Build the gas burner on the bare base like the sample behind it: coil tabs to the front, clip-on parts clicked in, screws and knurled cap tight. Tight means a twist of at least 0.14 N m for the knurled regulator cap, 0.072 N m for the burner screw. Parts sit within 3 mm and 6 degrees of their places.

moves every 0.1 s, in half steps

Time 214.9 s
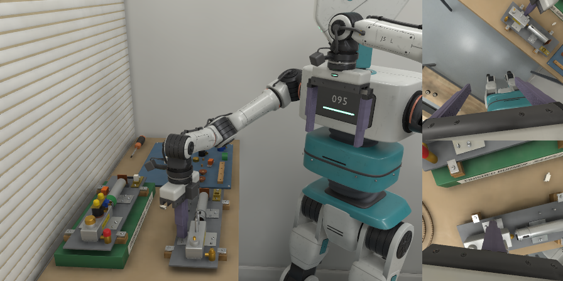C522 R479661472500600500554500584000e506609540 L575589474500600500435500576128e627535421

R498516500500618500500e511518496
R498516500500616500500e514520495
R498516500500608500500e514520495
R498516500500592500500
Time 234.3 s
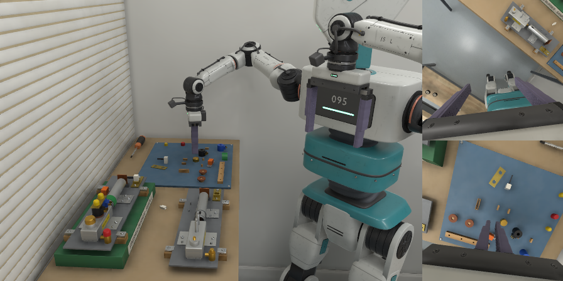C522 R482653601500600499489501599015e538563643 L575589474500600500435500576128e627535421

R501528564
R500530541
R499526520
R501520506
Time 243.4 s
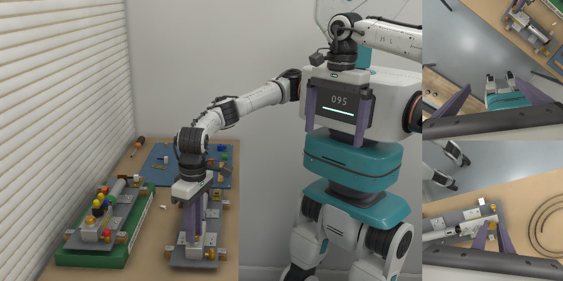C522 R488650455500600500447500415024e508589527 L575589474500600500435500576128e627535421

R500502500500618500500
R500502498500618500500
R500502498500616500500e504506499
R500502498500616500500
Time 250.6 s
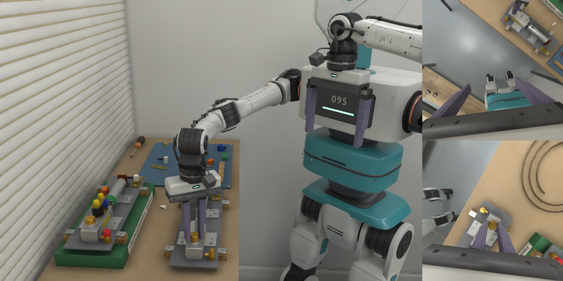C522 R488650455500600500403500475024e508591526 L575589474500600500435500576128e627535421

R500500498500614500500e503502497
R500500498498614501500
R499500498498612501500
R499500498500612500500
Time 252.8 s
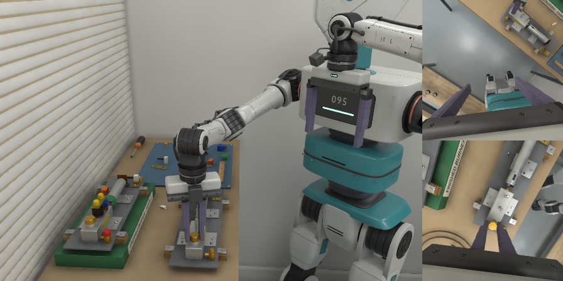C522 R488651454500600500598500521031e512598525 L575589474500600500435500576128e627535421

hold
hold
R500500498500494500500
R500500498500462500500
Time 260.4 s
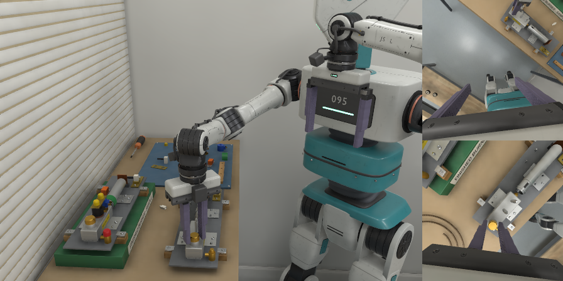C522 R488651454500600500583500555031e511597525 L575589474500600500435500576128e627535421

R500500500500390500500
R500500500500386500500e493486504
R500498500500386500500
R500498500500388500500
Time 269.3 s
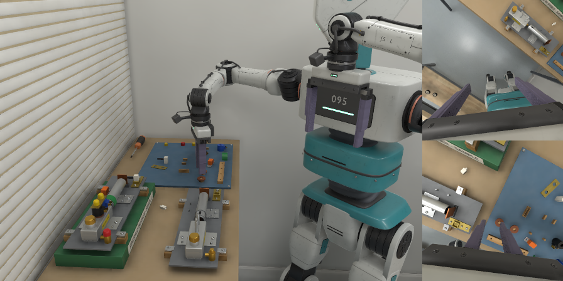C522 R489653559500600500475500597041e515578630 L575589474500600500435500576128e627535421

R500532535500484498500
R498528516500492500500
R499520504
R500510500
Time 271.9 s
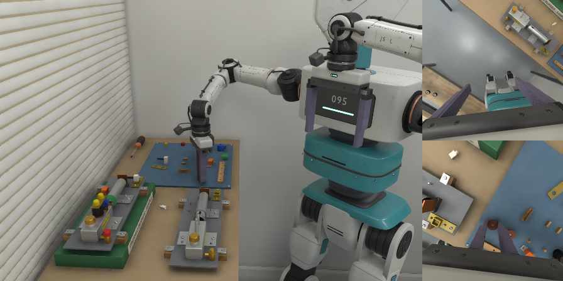C522 R489664564500600500468500595029e516578631 L575589474500600500435500576128e627535421

R501460480500490500500
R500452449502482500500
R499454418502474500500
R499456393500466500500
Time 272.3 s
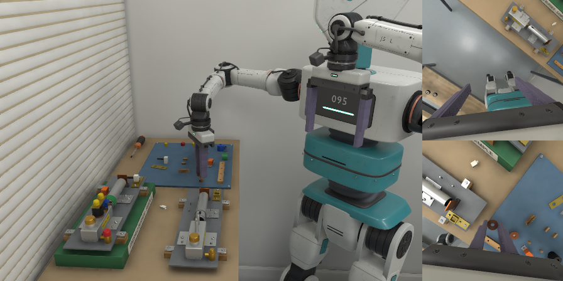C522 R489655553500600500456500590029e510582625 L575589474500600500435500576128e627535421

R500460379500458500500
R500464372500454500500
R498468370500452500500e444522373
R500468370498452500500e457508372
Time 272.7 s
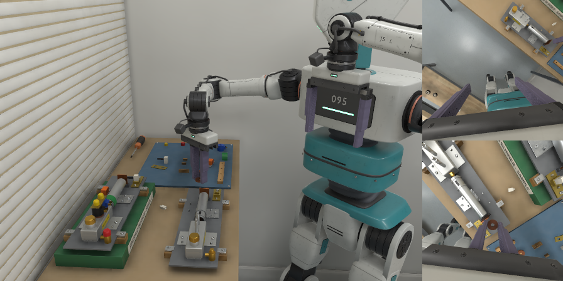C522 R489647526501600501429500570029e496590600 L575589474500600500435500576128e627535421

R500468370498450501500e469502371
R500470370498450501500e480494368
R500470370500452502500
R500472370500454502500
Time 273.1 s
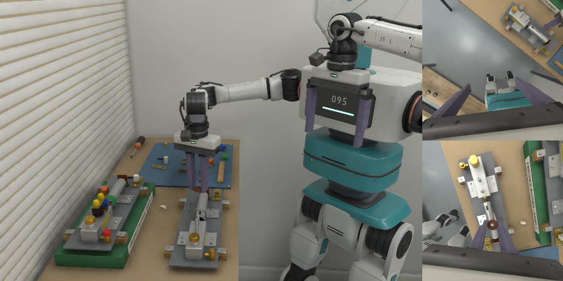C522 R489640498501600501408500539029e492589571 L575589474500600500435500576128e627535421

R500476372498456501500
R499484385498464501500
R499494403498472501500
R498510430498480501500 L500500500
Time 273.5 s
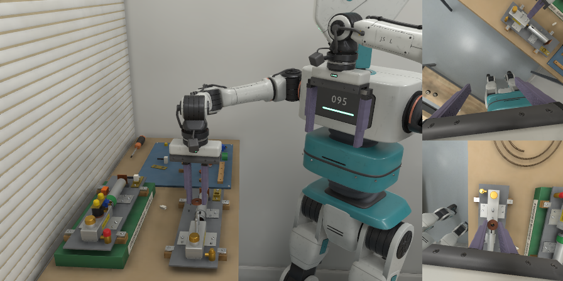C522 R489636473501600501401500512029e496585546 L575589474500600500435500576128e627535421

R498520456498486501500
R497524479
R498520493
R498514500
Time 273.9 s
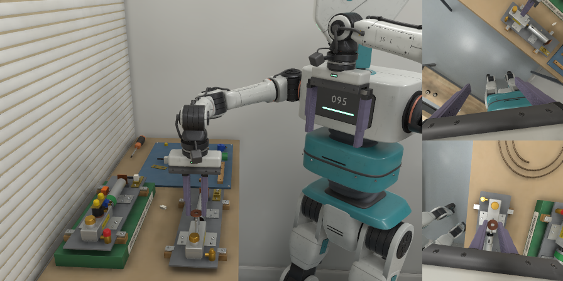C522 R489640467500600501400500506029e499586540 L575589474500600500435500576128e627535421

R500508500
hold
hold
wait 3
R500506502
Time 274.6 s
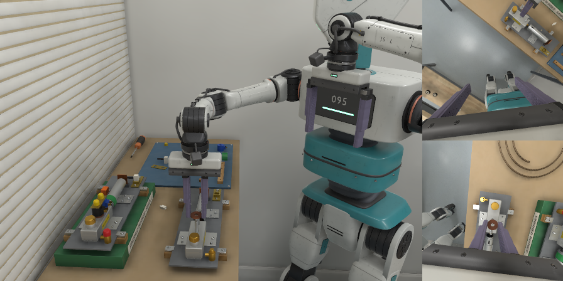C522 R489641467500600500400500506029e499586541 L575589474500600500435500576128e627535421

R500510502
R500510502
R500508500
R500508500
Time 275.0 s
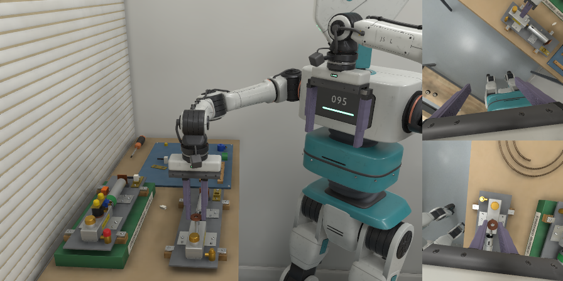C522 R489644468500600500400500506029e499587541 L575589474500600500435500576128e627535421

R500510500
R500510500
R500510500
R500508500
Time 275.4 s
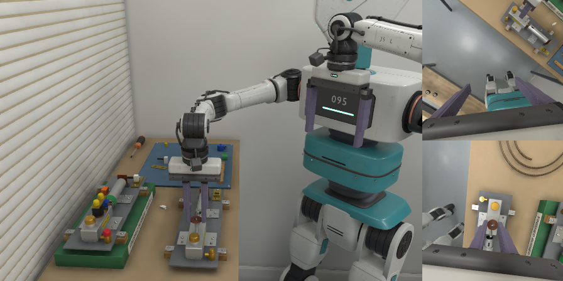C522 R489646468500600500400500506029e499588541 L575589474500600500435500576128e627535421

R500506500
R500504500
hold
hold
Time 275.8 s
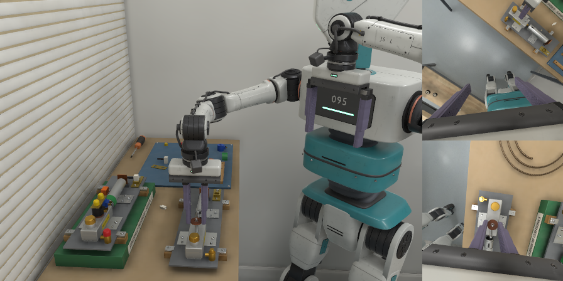C522 R489647468500600500400500506029e499589541 L575589474500600500435500576128e627535421

hold
R500508500
R500516500
R500524500
R500528500
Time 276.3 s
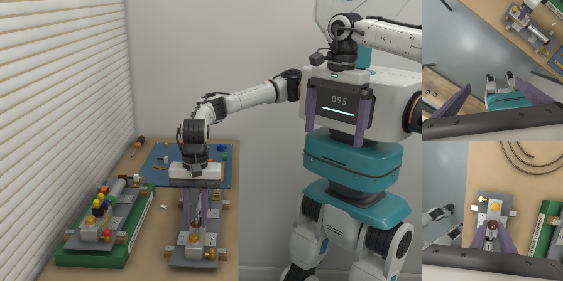C522 R489650468500600500400500506029e499591541 L575589474500600500435500576128e627535421

R500526500
R500520500
R500512500
R500506500
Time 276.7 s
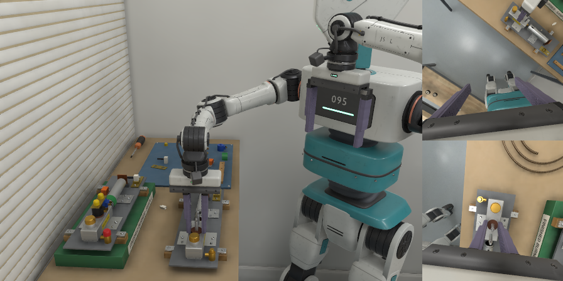C522 R489654468500600500400500506029e499593542 L575589474500600500435500576128e627535421

hold
R500502500
hold
hold
R500502500500500500513
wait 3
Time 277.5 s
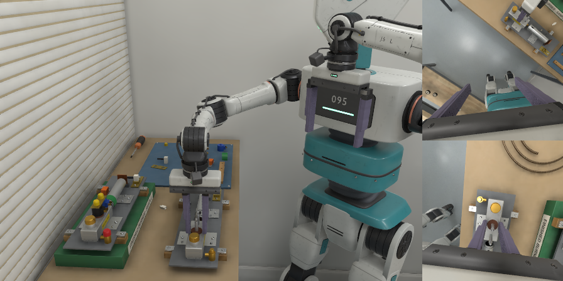C522 R489654468500600500400500506042e499593542 L575589474500600500435500576128e627535421

hold
hold
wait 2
R502480499e498484501
R501458502
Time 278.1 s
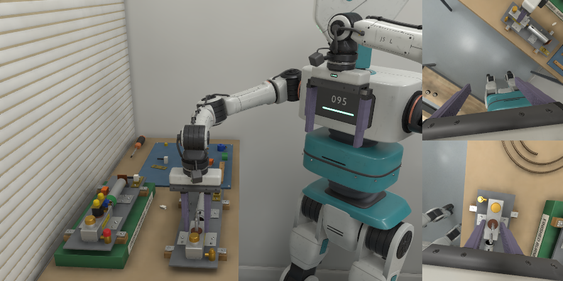C522 R489651468500600500400500506042e499592542 L575589474500600500435500576128e627535421

R498436516
R499432537
R501452574
R501482609
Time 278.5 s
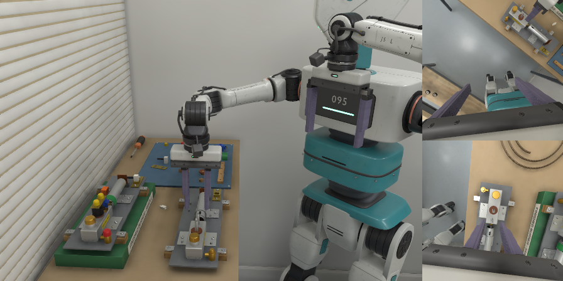C522 R489640479499600500400499506042e495587550 L575589474500600500435500576128e627535421

R501500626
R502508628e486508628
R503514626500502498500e496502627
R503516626
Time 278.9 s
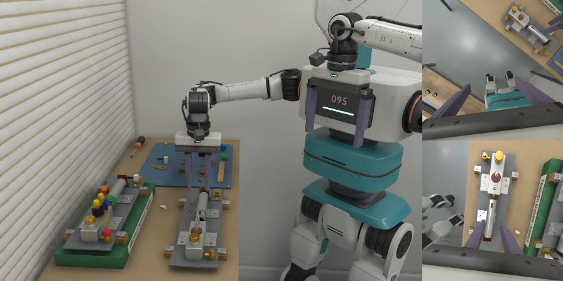C522 R489642507499600499400499507042e492589577 L575589474500600500435500576128e627535421

R502518628
R501518626
R503518626502502499500
R503516626
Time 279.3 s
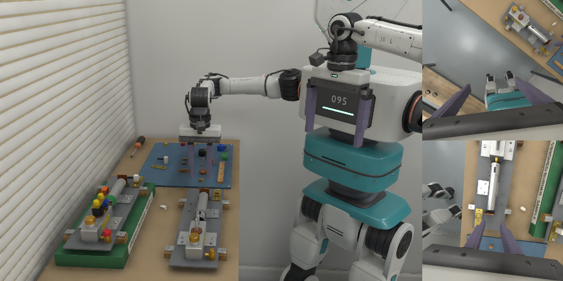C522 R490645534499600499400499508042e498587605 L575589474500600500435500576128e627535421

R501516626
R501518624
R501520624
R502524622
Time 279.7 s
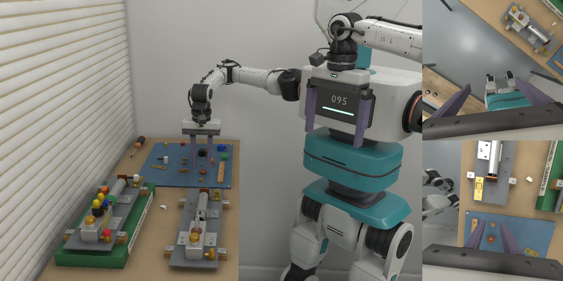C522 R490650561500600500400500508042e514579629 L575589474500600500435500576128e627535421

R501528607
R502528587500502500500e565466544
R500530560e543482527
R499530537
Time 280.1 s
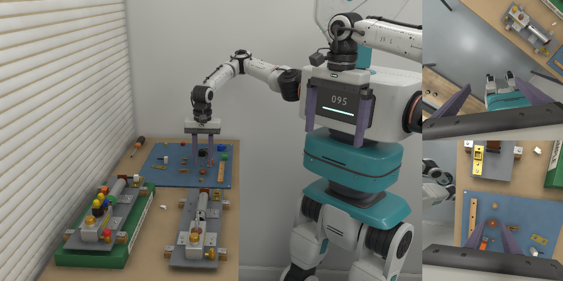C522 R490656578500600499400500509042e528571640 L575589474500600500435500576128e627536421

R500526518
R501520506
R500512500
R500506500
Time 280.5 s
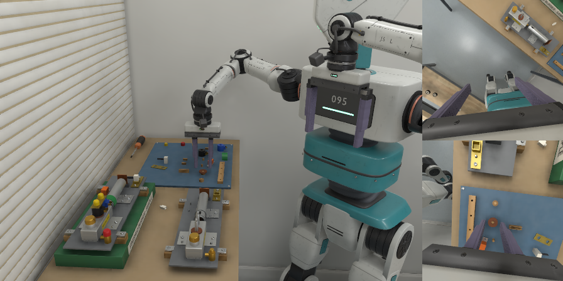C522 R490660579500600500400500509042e529570640 L575589474500600500435500576128e627535421

hold
R500502500
hold
hold
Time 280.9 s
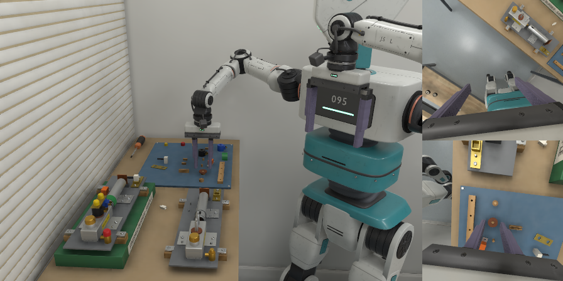C522 R490660579500600500400500509042e529570640 L575589474500600500435500576128e627535421

R499508498
R499516498
R500518500
R500514500
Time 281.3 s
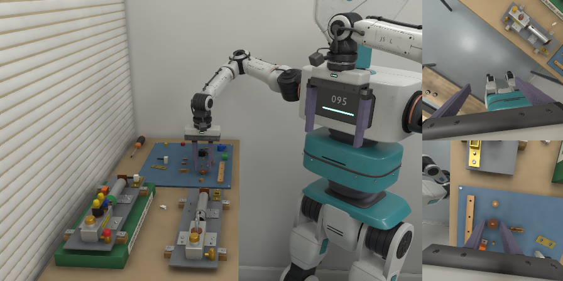C522 R490663579500600500400500509042e528570639 L575589474500600500435500576128e627535421

R500510500
R500508500
R500504500
hold
hold
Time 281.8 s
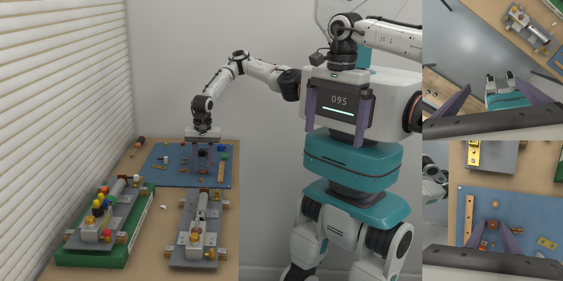C522 R490664579500600500400500509042e527571639 L575589474500600500435500576128e627535421

R500500500502500500460
R500500500502500500460
R500500500500500500460
hold
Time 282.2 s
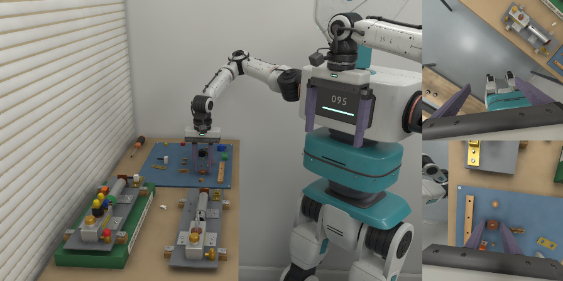C522 R490664579500600500400500509039e527571639 L575589474500600500435500576128e627535421

hold
R500500500500502500470
hold
hold
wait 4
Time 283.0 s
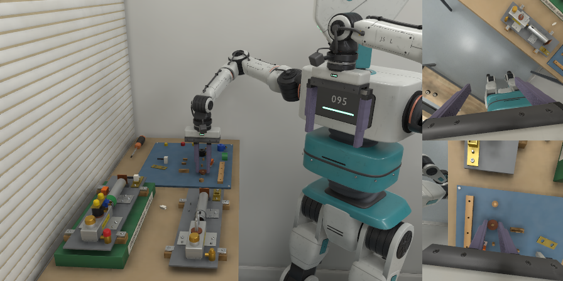C522 R490664579500600500400500510029e527571639 L575589474500600500435500576128e627535421

R499482494
R500462482
R501454453500498498500
R500456424
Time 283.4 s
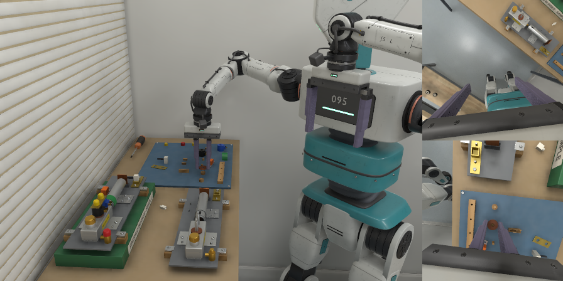C522 R490658574500600500400500509029e525572638 L575589474500600500435500576128e627535421

R499460401
R498464387
R498468380
R498470380500498502500
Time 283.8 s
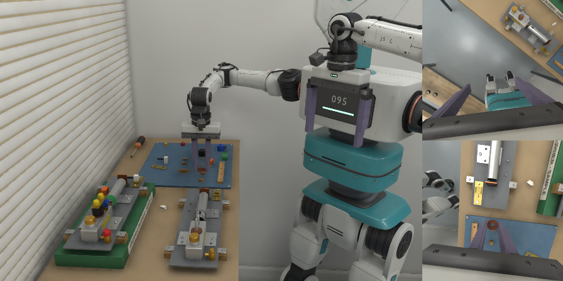C522 R490650551501600501400500509029e508582623 L575589474500600500435500576128e627535421

R500472381e432528395
R500472379e441518387
R500472379
R500474379498498500500
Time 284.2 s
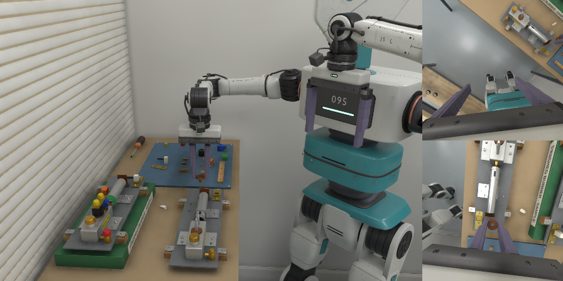C522 R490644524500600501400500508029e495588598 L575589474500600500435500576128e627536421

R498474378
R498474378
R500476379
R500480381500498502500
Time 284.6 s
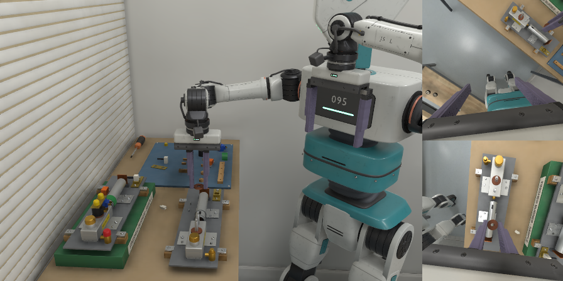C522 R490638498501600501400501507029e492588571 L575589474500600500435500576128e627535421

R499488393
R499498409
R499512436
R499520461
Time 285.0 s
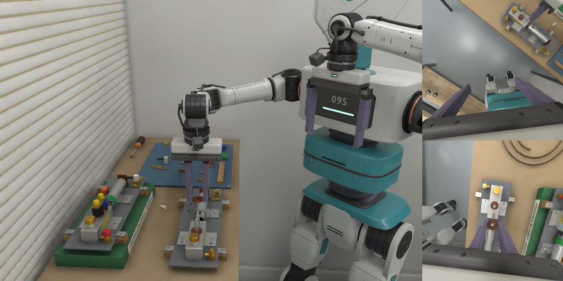C522 R490637478500600501400500507029e495586551 L575589474500600500435500576128e627535421

R498524483
R499520496
R500512500
R500506500
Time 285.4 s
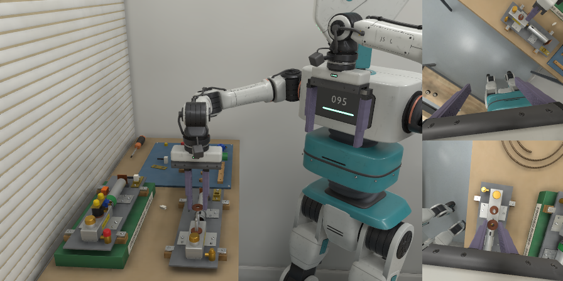C522 R490641476500600500400500506029e495588549 L575589474500600500435500576128e627536421

hold
hold
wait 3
R500506502
R500510502
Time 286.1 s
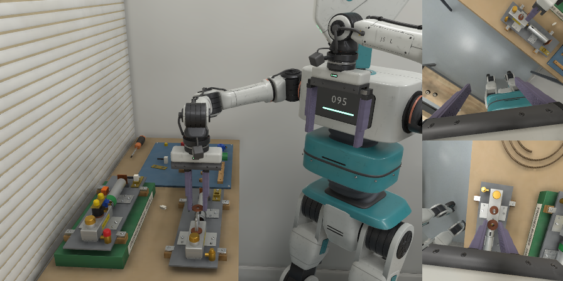C522 R490642476500600500400500506029e495588550 L575589474500600500435500576128e627536421

R500512502
R500508500
R500508500
R500508500
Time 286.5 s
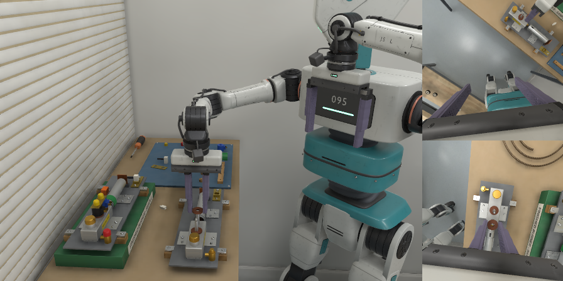C522 R490644476500600500400500506029e495589550 L575589474500600500435500576128e627536421

R500510500
R500510500
R500510500
R500506500
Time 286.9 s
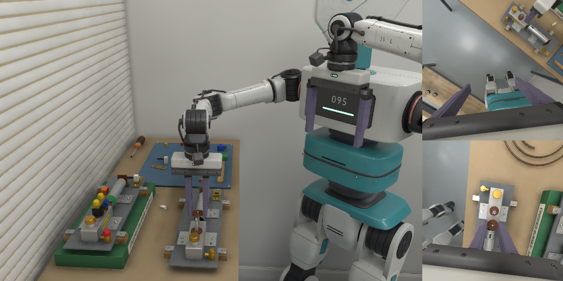C522 R490646476500600500400500506029e496590550 L575589474500600500435500576128e627536421

R500504500
hold
R500500500
hold
R500500500
R500506500
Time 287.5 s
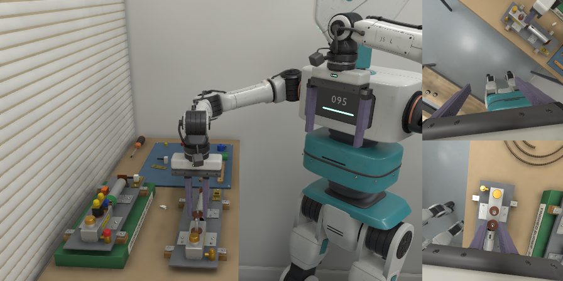C522 R490646476500600500400500506029e496591550 L575589474500600500435500576128e627536421

R500516500e499500504
R500526500
R500528500
R500526500
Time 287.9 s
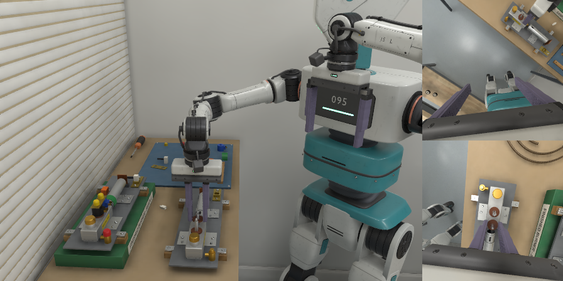C522 R490651476500600500400500506029e496592551 L575589474500600500435500576128e627536421

R500518500
R500512500
R500506500
hold
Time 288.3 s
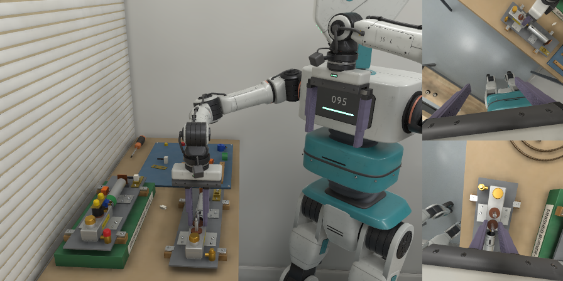C522 R490654476500600500400500506029e496593551 L575589474500600500435500576128e627536421

R500502500
hold
hold
R500502500500500500510
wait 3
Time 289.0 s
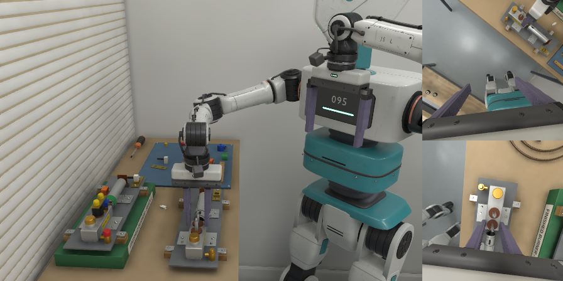C522 R490654476500600500400500507039e496593551 L575589474500600500435500576128e627536421

hold
hold
R500480500
R501456502
R500434518
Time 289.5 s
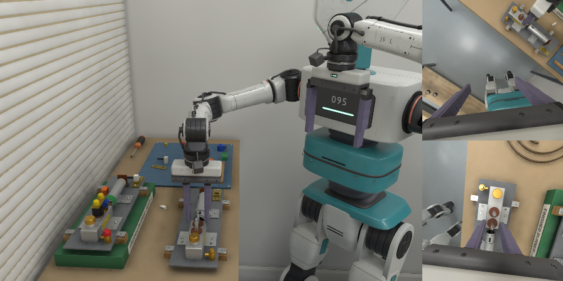C522 R490650477500600500400500506039e495591551 L575589474500600500435500576128e627536421

R500432543500502500500
R499452582500506500500
R500478613500508498500
R498496629500508498500e490498627
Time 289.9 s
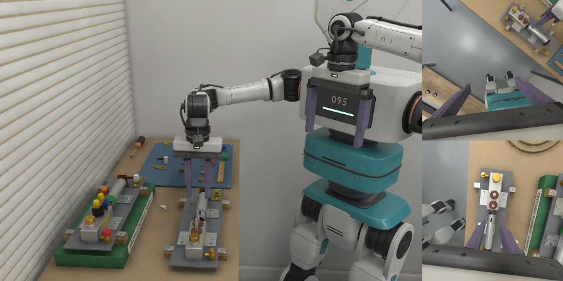C522 R489639493499600500401499510039e492589566 L575589474500600500435500576128e627536421

R499504633500508498500
R499506633500510498500
R499508633502510499500
R499510631502510499500
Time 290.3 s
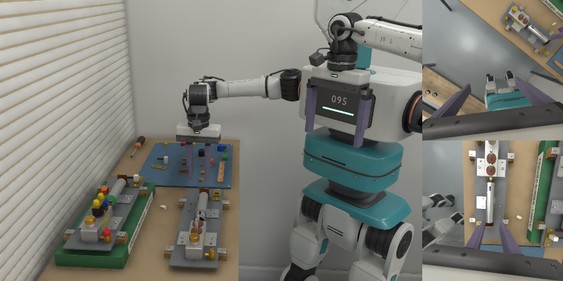C522 R489640521499600499401499517039e495588595 L575589474500600500435500576128e627535421

R499512631502512499500
R499512633502512499500
R497510631500510498500
R500508630500510498500
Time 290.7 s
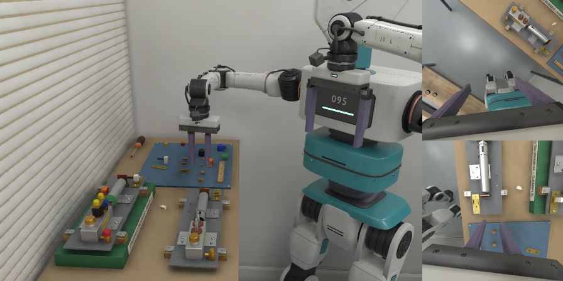C522 R488643550500600499403500525039e508581623 L575589474500600500435500576128e627535421

R499508631502512499500
R497510631502512500500e598454579
R497512631500510500500e604454566
R497512631500510500500e602458553
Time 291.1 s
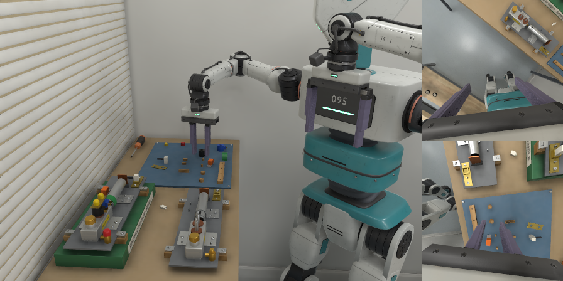C522 R488645578500600499406500533039e530571641 L575589474500600500435500576128e627535421

R499512631502510500500e595462539
R498514629502510500500e584472528
R498518627502510499500
R498522613500508500500
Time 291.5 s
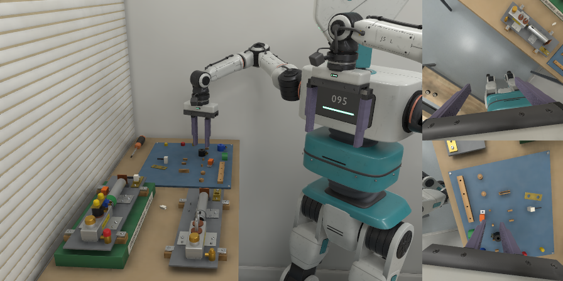C522 R488648606500600499408500540039e549564647 L575589474500600500435500576128e627535421

R498524592502506500500
R499526566502504500500
R500528541
R499524520
